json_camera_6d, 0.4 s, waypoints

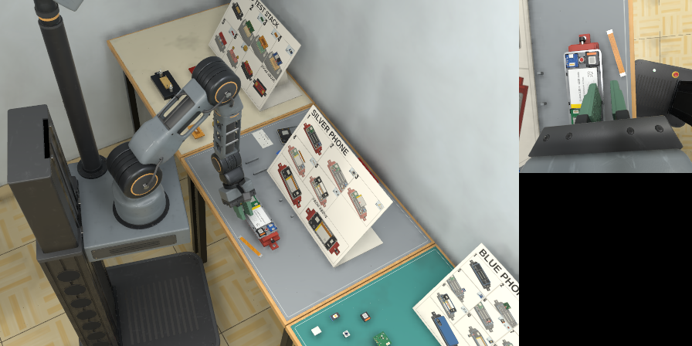R -47 125 1772, 28 88 38, -81 43 -40, 18. Base. Camera 1560, 6 -60 -80
{"arm": {"position": [-0.047, 0.125, 1.772], "rotation": [0.519, 0.199, -0.832, -0.808, 0.432, -0.401], "gripper": 0.018}, "base": [0.000, 0.000, 0.000]}

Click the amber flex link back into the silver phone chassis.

{"arm": {"position": [-0.052, 0.175, 1.759], "rotation": [0.608, 0.143, -0.781, -0.717, 0.522, -0.463], "gripper": 0.018}, "base": [0.000, 0.000, 0.000]}
